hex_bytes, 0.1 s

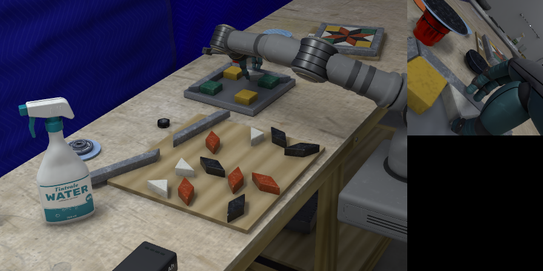R 107 762 1729, 16 96 24, 56 -29 78, 34, tips 13 16 105, 20 63 106, 5 62 105. Base. Camera 802, -2 49 87, 100 4 0

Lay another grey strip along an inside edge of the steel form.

7F37DB78681A81F7B193C800800800800800800800800800800800800
